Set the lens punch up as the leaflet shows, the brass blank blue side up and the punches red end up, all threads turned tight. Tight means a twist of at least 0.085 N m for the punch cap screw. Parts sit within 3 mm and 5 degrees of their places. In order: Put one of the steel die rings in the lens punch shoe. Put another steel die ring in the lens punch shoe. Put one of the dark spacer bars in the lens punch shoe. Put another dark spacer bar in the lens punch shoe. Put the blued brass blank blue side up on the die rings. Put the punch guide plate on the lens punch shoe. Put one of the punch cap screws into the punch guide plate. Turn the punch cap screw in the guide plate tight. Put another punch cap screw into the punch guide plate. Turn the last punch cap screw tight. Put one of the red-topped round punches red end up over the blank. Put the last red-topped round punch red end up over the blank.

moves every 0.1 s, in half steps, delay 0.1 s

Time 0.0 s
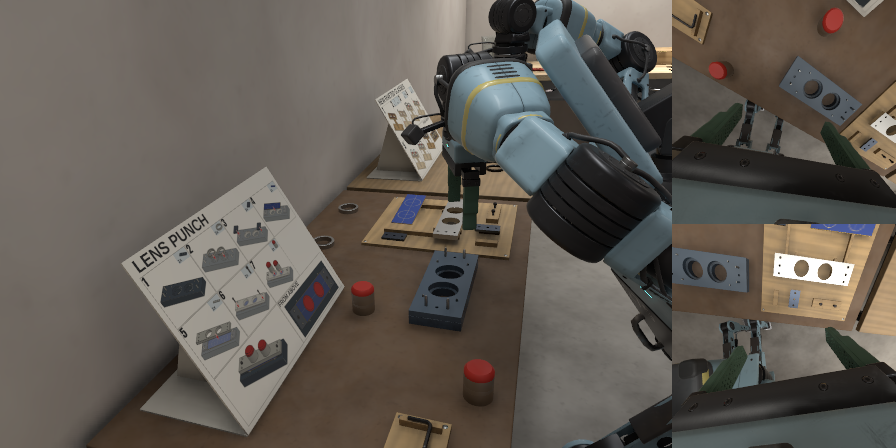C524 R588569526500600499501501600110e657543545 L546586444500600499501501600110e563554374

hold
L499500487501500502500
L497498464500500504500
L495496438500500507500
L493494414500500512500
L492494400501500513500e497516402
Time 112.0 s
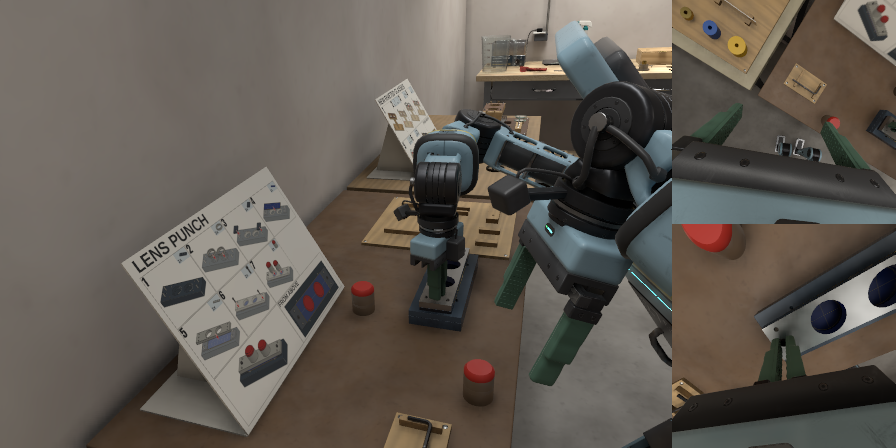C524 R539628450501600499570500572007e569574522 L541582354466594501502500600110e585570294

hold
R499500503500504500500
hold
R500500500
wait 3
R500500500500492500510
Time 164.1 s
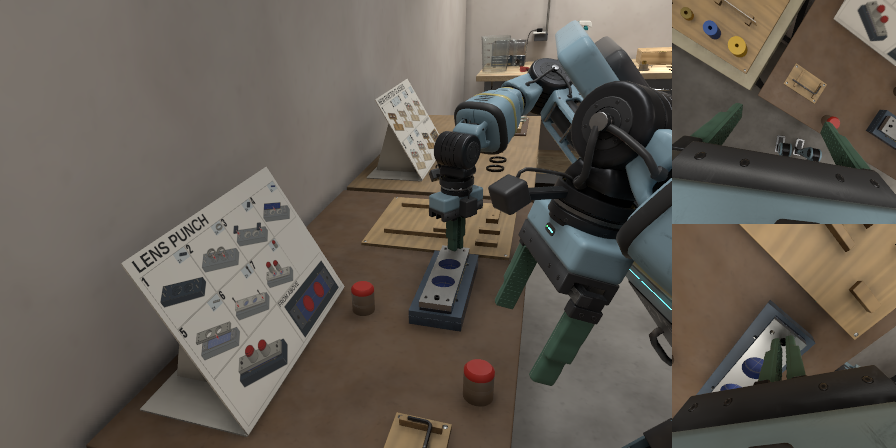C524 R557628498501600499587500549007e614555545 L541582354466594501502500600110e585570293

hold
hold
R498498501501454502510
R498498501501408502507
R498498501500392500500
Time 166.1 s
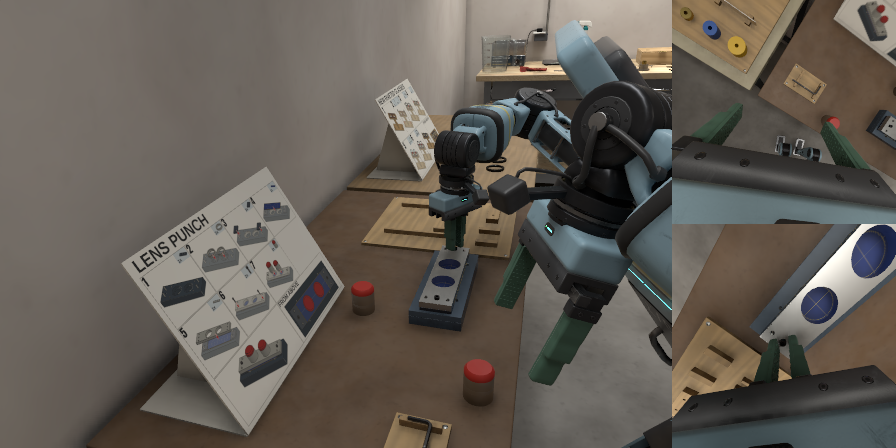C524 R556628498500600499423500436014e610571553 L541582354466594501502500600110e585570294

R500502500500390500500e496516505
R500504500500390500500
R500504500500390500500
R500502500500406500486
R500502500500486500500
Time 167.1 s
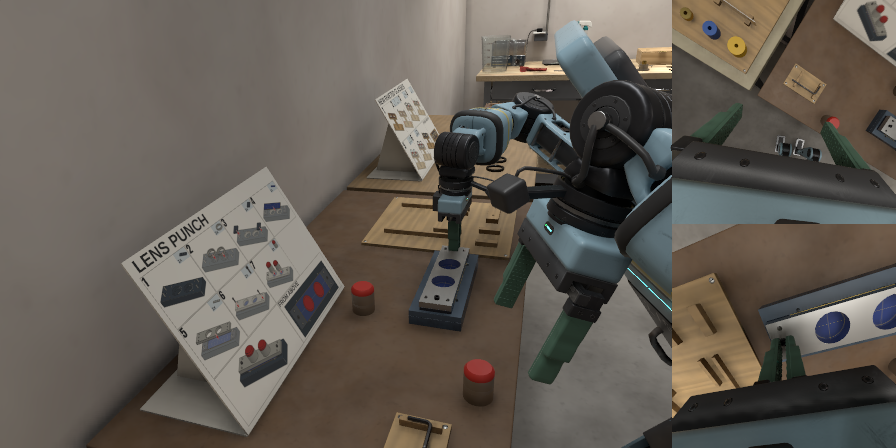C524 R556628499500600500447500415008e609573554 L541582354466594501502500600110e585570294

R500500496500616500500
R500500496500618500500
R500500496498618501500
R500500496498618501500e503492498
R500500496498618501500
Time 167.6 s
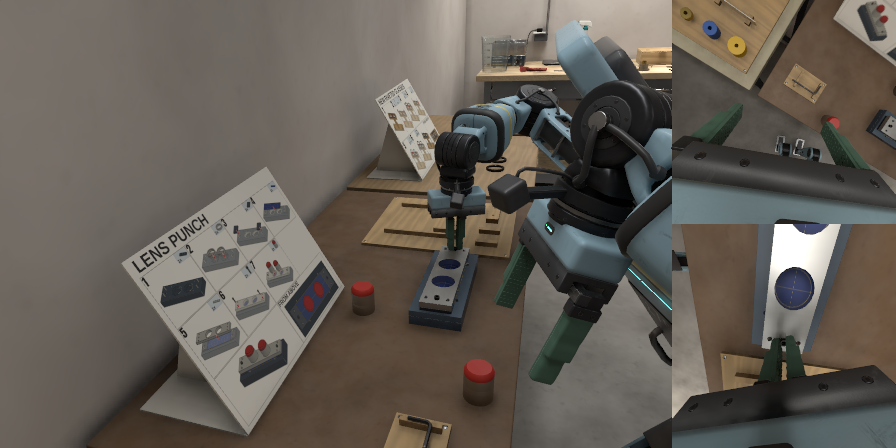C524 R556628499500600500400500508007e611569553 L541582354466594501502500600110e585570294

R498500497498616501500
R498500497498616501500
R498500497498618501500
R498500497499618503500
R496500498501620502500
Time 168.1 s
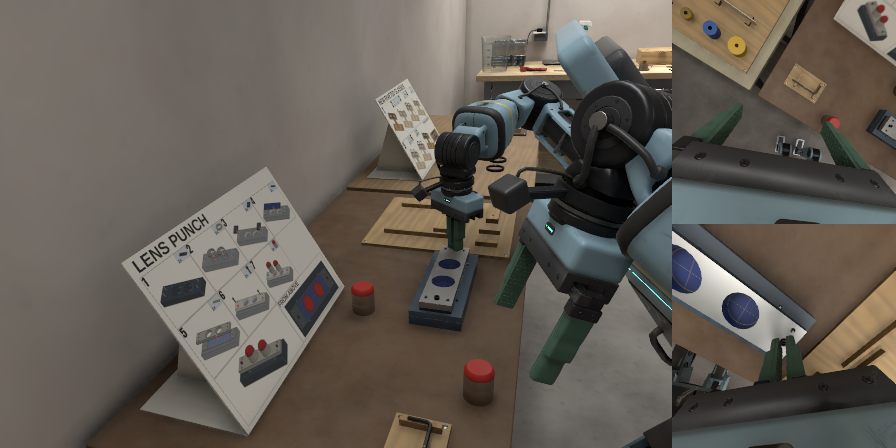C524 R557628498501600500461501592007e612565551 L541582354466594501502500600110e585570293

R496500498500618500500
R496498498498618501500e506480490
R497498499499618503500
R497498499501612502500
R500500500500486500500
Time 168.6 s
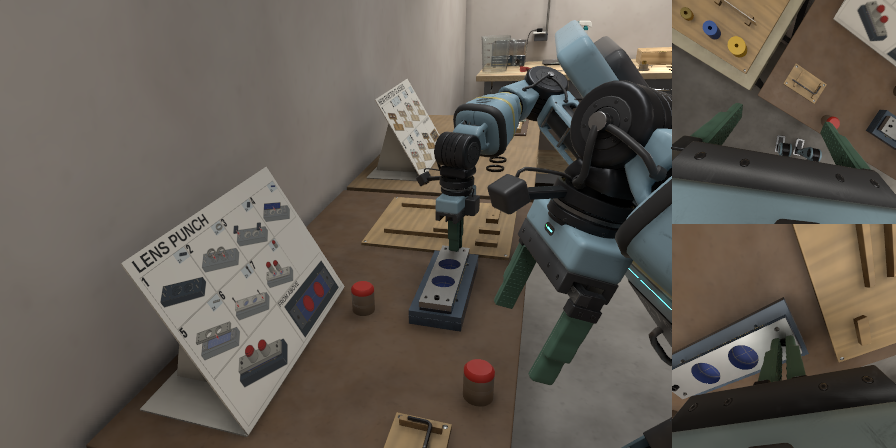C524 R557629498501600499564500577008e613559548 L541582354466594501502500600110e585570293

hold
hold
hold
hold
R497500499500516500500
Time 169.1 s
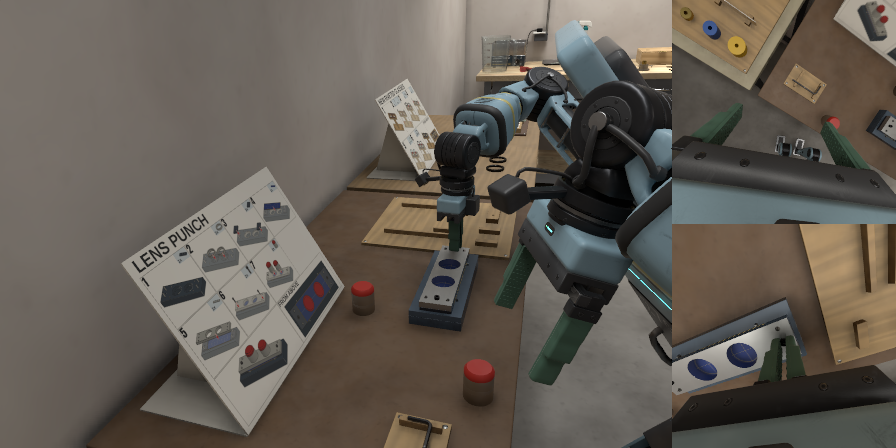C524 R557629498501600499551501586008e613559548 L541582354466594501502500600110e585570293

R496498500501532502500
R496498500501544502500
R496498500501550502500
R497498499500540500500
R500500500500490500500
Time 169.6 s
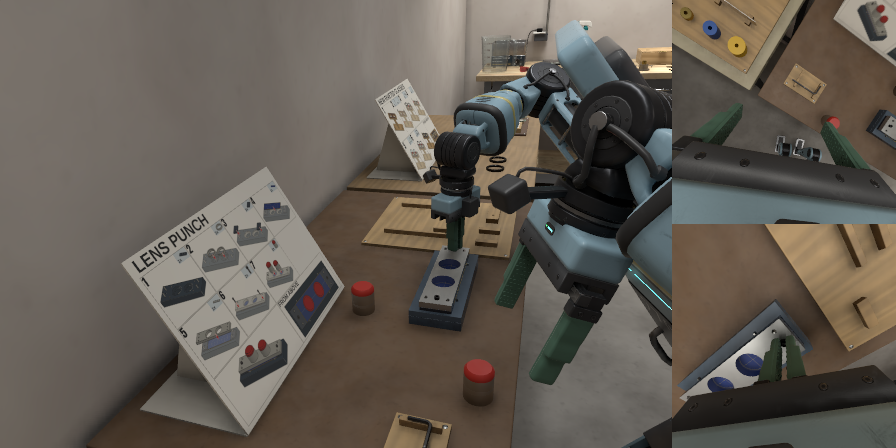C524 R556629498501600499576500565008e614557547 L541582354466594501502500600110e585570294

hold
hold
hold
hold
R500500500500500500510
R500500500500500500507
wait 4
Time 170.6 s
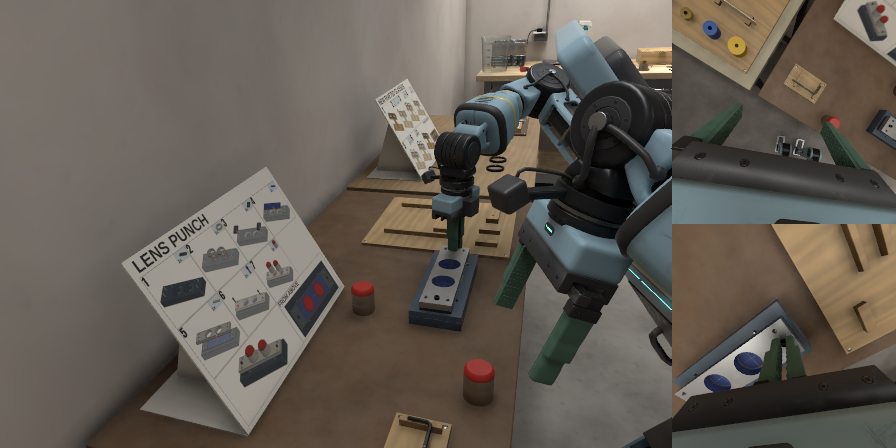C524 R556629498500600499570500572008e614557547 L541582354466594501502500600110e585570293

hold
hold
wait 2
R500482500
R500460500
R499436503
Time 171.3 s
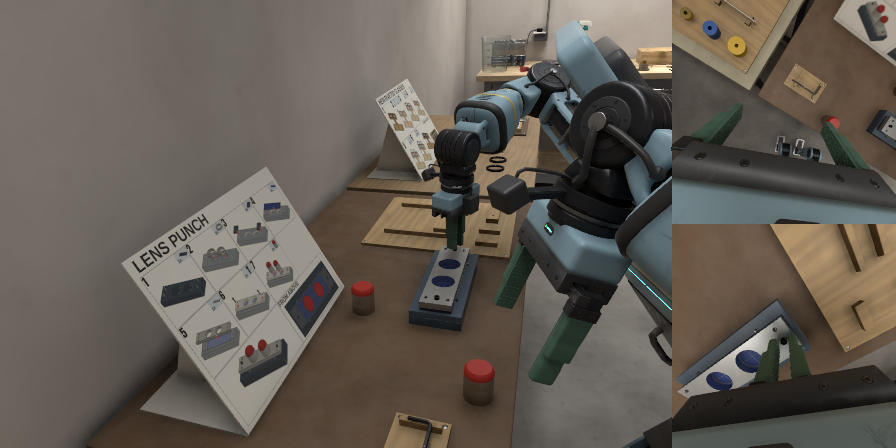C524 R556626498500600499570500571015e614557547 L541582354466594501502500600110e585570293

R501424506
R504420511
R505426516
R504442514
R503460510
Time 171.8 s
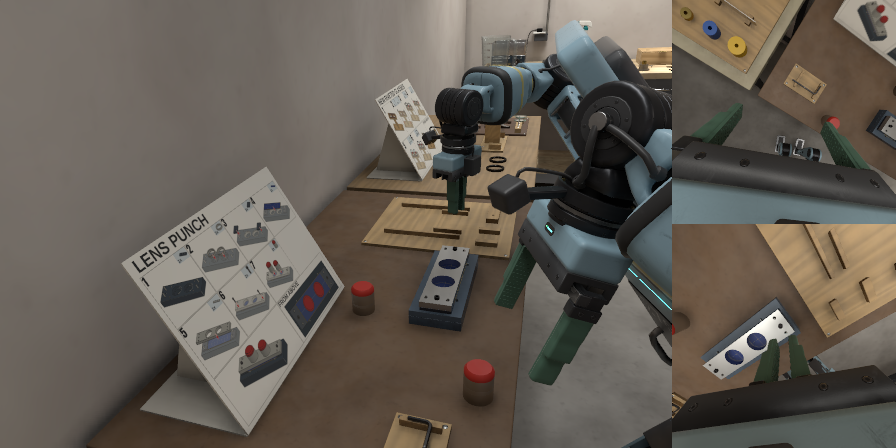C524 R557606501500600499570501572015e620553546 L541582354466594501502500600110e585570293

R500480504
hold
hold
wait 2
B500497500
B500492500
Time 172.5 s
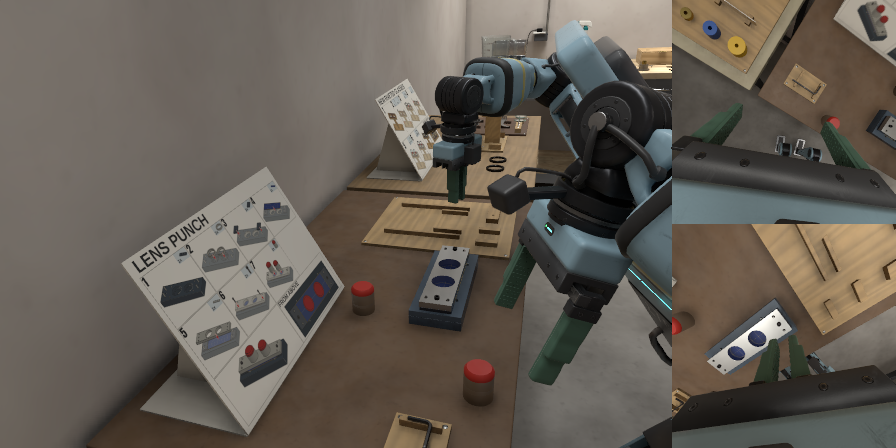C524 R558602502500600499570500572015e621551545 L541582354466594501502500600110e585570293

B501486500
B502480500
B502475500
B501472500
B502469501
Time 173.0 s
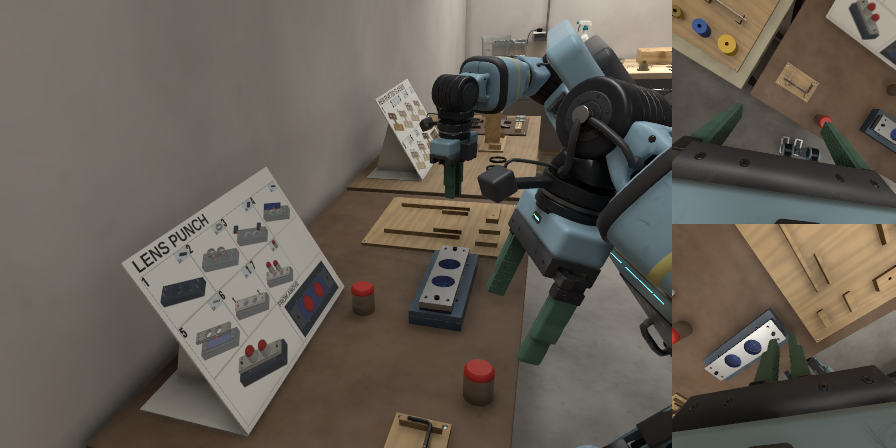C524 R557602510500600499570500572015e621551554 L540582362466594501502500600110e585570302

B502467501
B502465500
B502465500
B502466500
B502467500
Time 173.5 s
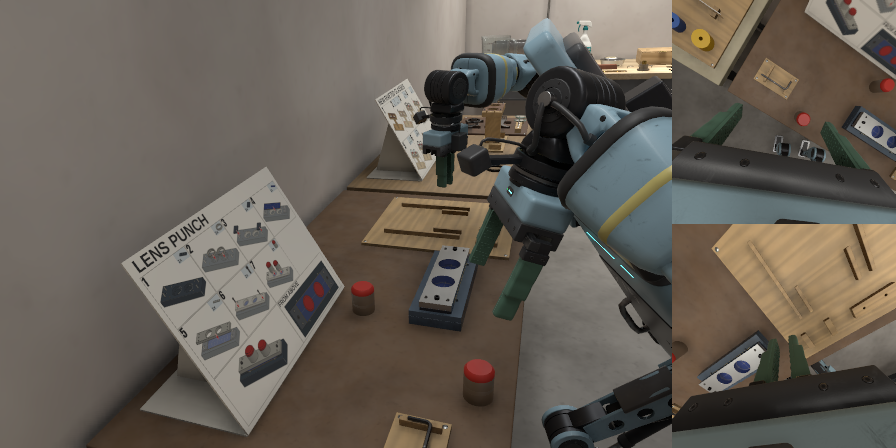C524 R556602529500600499570500572015e620551572 L540582381466594501502500600110e584570320

B502470500
B502473501
B502477501
B501482500
B500488500
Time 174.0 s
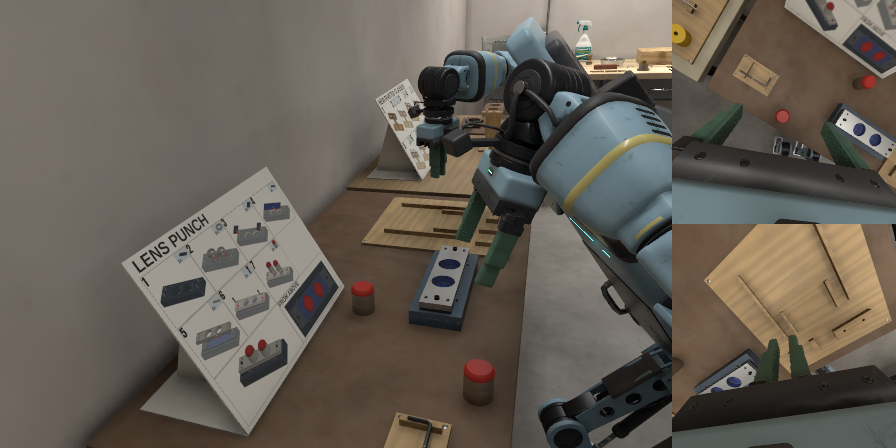C524 R555602545500600499570500572015e619552588 L539582397466594501501500600110e584570336

B500494500
hold
hold
hold
hold
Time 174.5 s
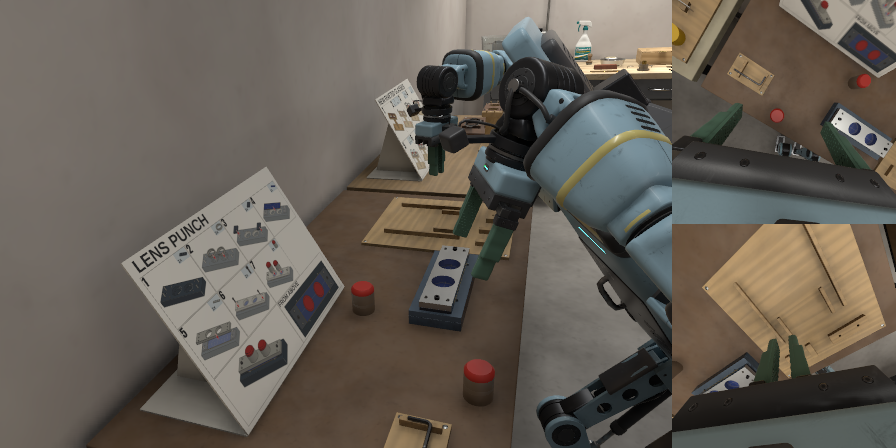C524 R555602548500600499570500572015e619552591 L539582400466594501502500600110e584570340

hold
L502516499500504496462
L504536500499510491500
L507558500496514486500
L509572499496518481500
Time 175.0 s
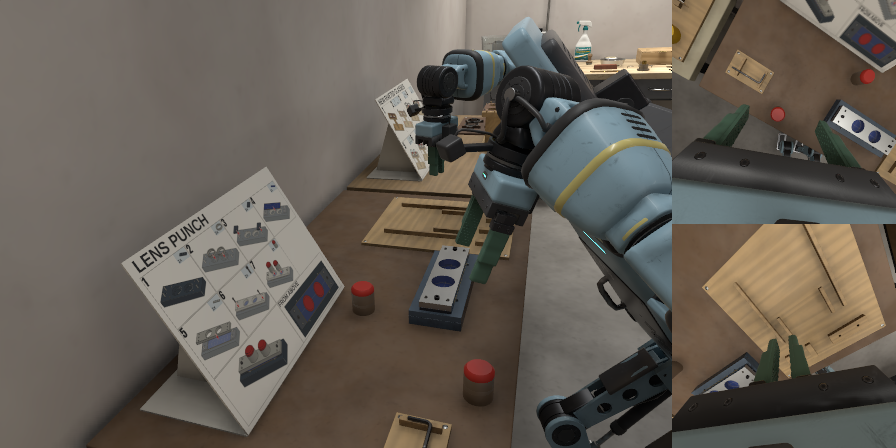C524 R555602548500600499570500572015e619551591 L539586400469595502505500600086e583572339

L511580498497522479500
L511584498497522479500e498532489
L511584498495522480500
L512582500495522480500
L511576498496520481500
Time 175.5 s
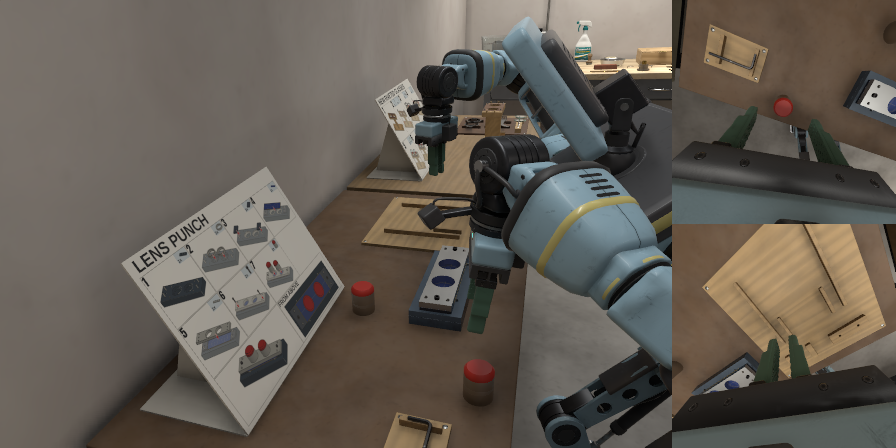C524 R555602548500600499570500572015e619551591 L542607400488599502525501597072e582581336

L508568498497516483500
L504556500498510489500
L503542501
L502522499
hold
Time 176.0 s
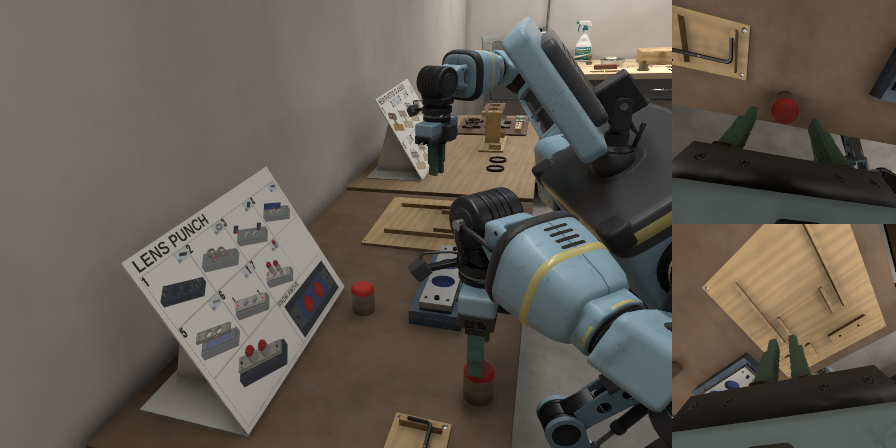C524 R555602548500600499570500572015e619551591 L544624400500600500537500593072e581589335

hold
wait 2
L500502500
L501506502
L502508503
L502508503
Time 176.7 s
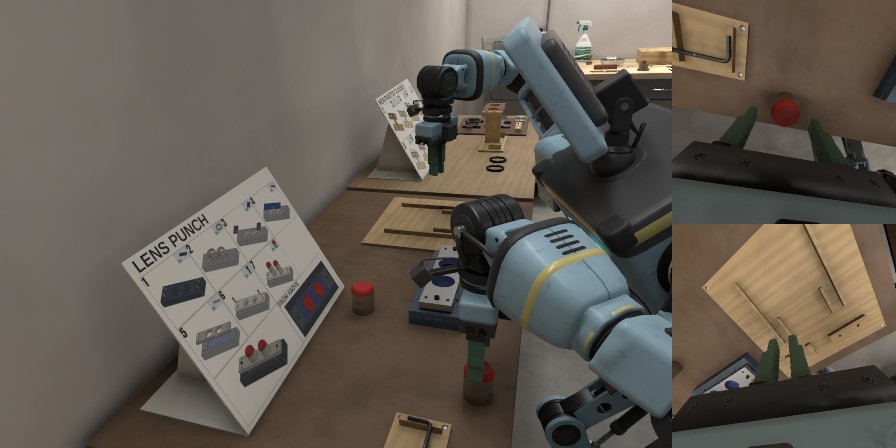C524 R555602548500600499570500572015e619551591 L544626400500600500536500593072e581590335

L504510502
L503510501
L500510500
L500510500
L500510500
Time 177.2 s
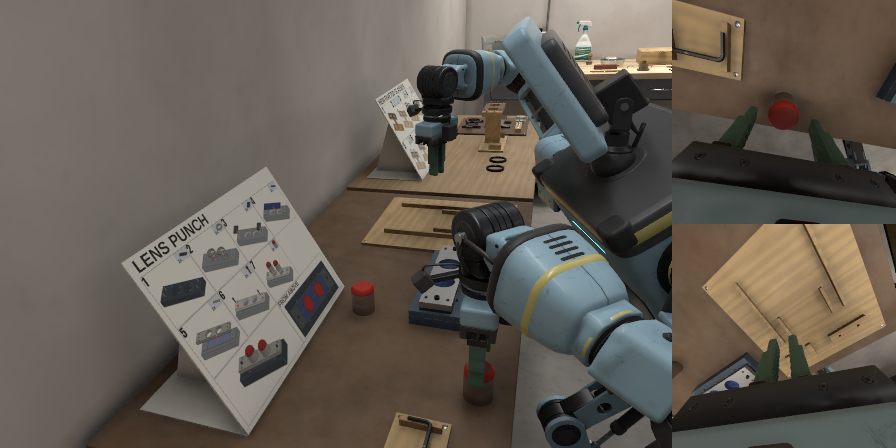C524 R555602548500600499570500572015e619551591 L545629400500600500536500593072e581591335

L500510500
L500510500e502500499
L500510500e502500499
L500510500e502500499
L500512500
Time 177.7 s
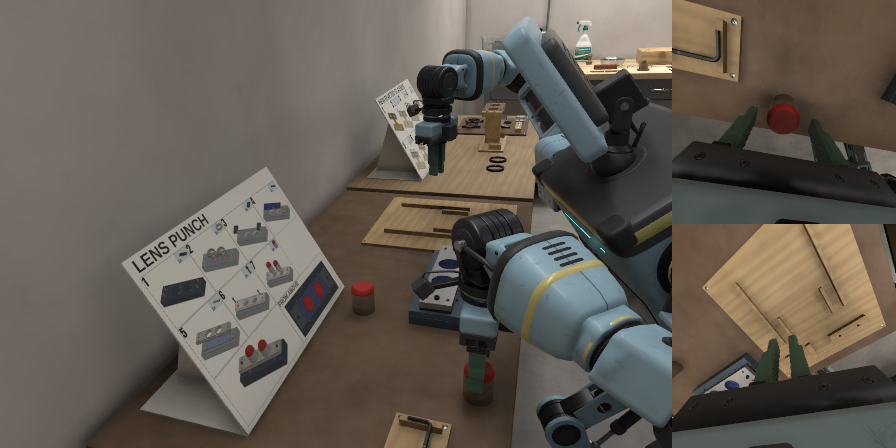C524 R555602548500600499570500572015e619551591 L545632400500600500536500593072e581591334

L500510500
L500512500
L500512500
L500510500
L500506500
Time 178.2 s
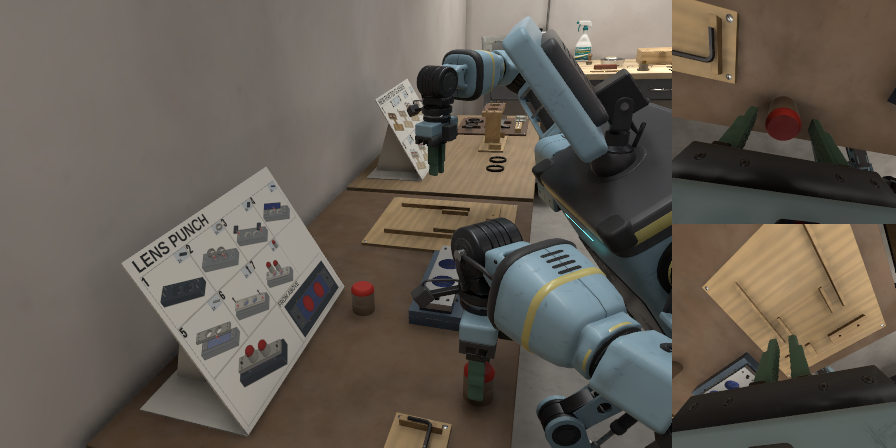C524 R555602548500600499570500572015e619551591 L545635400500600500536500593072e581593334

L500504500
hold
hold
hold
L500500500500500500460
L500500500500500500460
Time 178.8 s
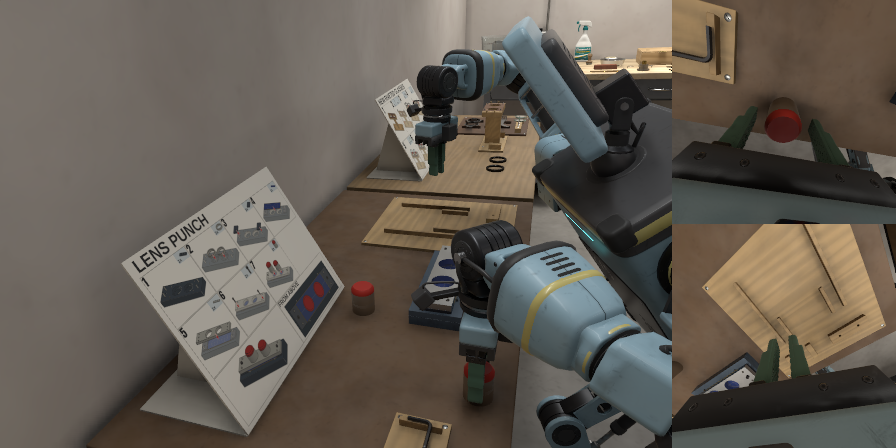C524 R555602548500600499570500572015e619551591 L545635400500600500536500593072e581593334

L500500500500500500460
L500500500500500500460
L500500500500500500490
L500500500500500500490
L500500500500500500490
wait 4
L500478500
L500454500
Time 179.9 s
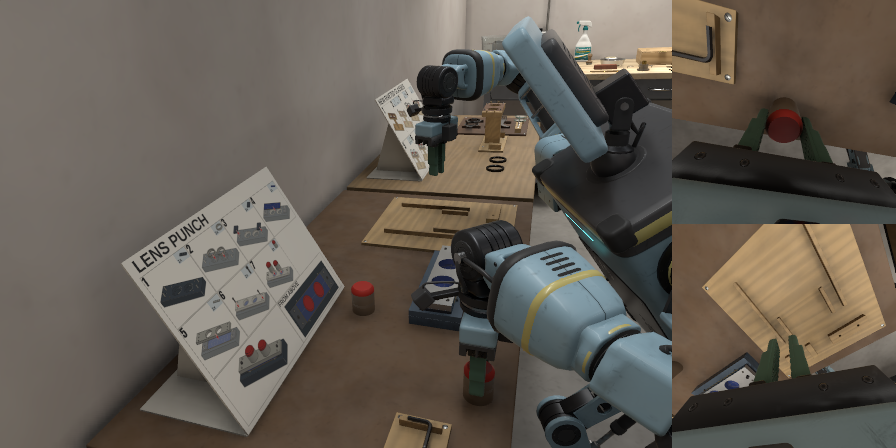C524 R555602548500600499570500572015e619551591 L545635400500600500536500593044e581593334

L499426505
L499412514500500500500
L500426542499500498500e469454537
L499454573498500497500
L498478594497500495500
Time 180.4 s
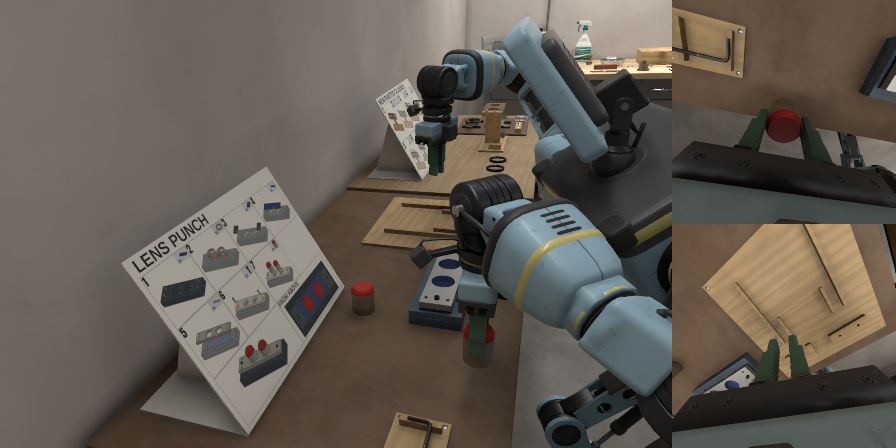C524 R555602548500600499570500572015e619551591 L545619404501600500536500593044e577585339

L498490599499500494500
L500494598500500496500
L499492596500500496500e455476580
L499492596498500497500e459476587
L498494599498500497500e463482590
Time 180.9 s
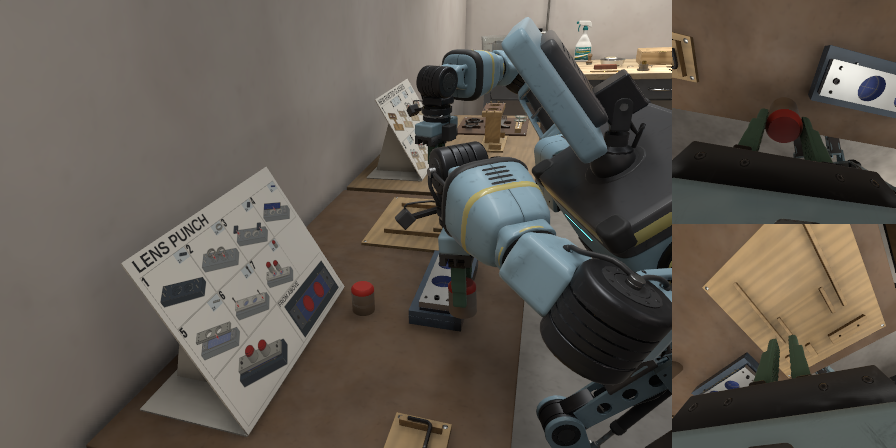C524 R555602548500600499570500572015e619551591 L544616430506600498536500593044e562579360

L498494599500500496500e468486591
L497492597499500494500e474490593
L499496592497500495500e480494591
L499502584498500497500e487492584
L501514560
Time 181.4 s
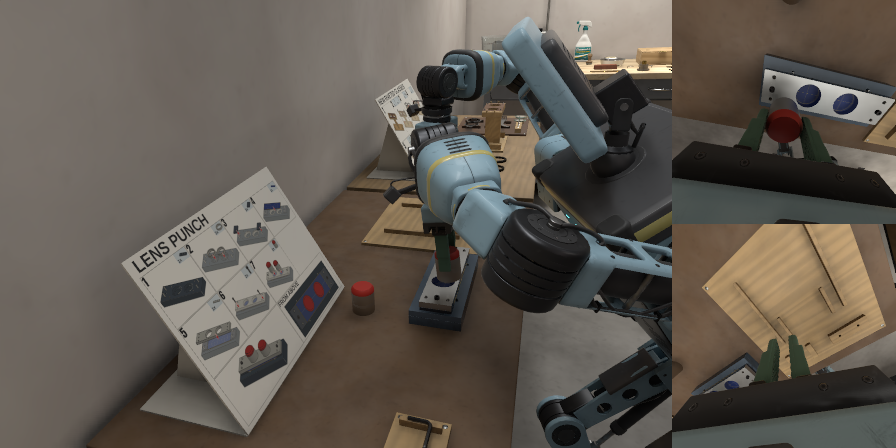C524 R555602548501600499570500572015e619551591 L543615457511599495536500593044e553575386

L501522532
L499516510
hold
hold
hold
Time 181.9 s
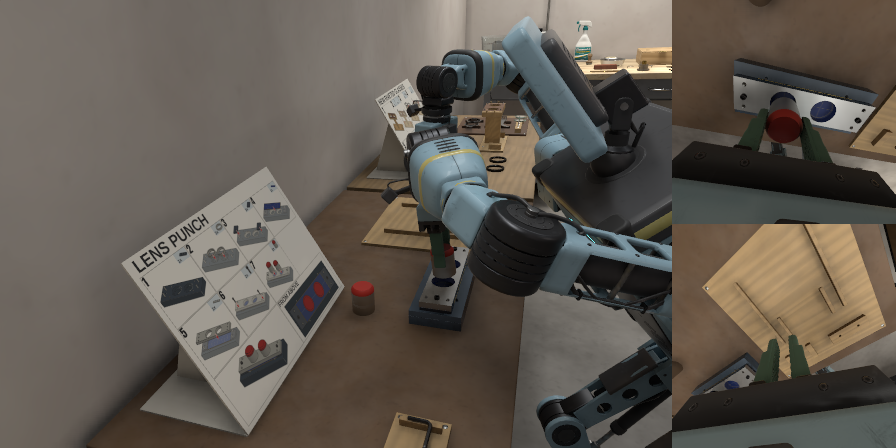C524 R555602548500600499570500572015e619551591 L543619466511599495536500593044e552576395

L500496500499500498500
hold
L500496500
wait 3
L502498499
L502502499
